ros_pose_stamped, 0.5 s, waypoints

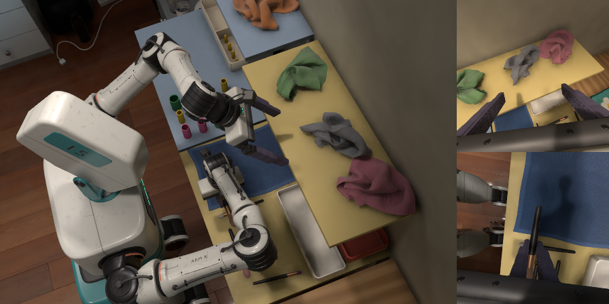R 347 3 61, -1 0 -100, 100 0 -1, 16. L 503 -53 463, 62 -17 -77, -26 -97 0, 128. Base. Camera 267 -600 1515, 9 46 -88, 93 -35 -9
right_pose: {position: {x: 0.3474, y: 0.0032, z: 0.0608}, orientation: {x: -0.706, y: -0.708, z: 0.004, w: 0.003}}
right_gripper: {position: 0.0161}
left_pose: {position: {x: 0.5035, y: -0.0527, z: 0.4633}, orientation: {x: 0.932, y: -0.125, z: 0.338, w: 0.044}}
left_gripper: {position: 0.1280}
base: {forward: 0.0000, left: 0.0000, turn_left: 0.000}

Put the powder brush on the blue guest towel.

right_pose: {position: {x: 0.3784, y: 0.0921, z: 0.0504}, orientation: {x: -0.709, y: -0.705, z: 0.000, w: 0.001}}
right_gripper: {position: 0.0134}
left_pose: {position: {x: 0.5034, y: -0.0526, z: 0.4633}, orientation: {x: 0.932, y: -0.125, z: 0.338, w: 0.044}}
base: {forward: -0.0001, left: 0.0000, turn_left: 0.000}
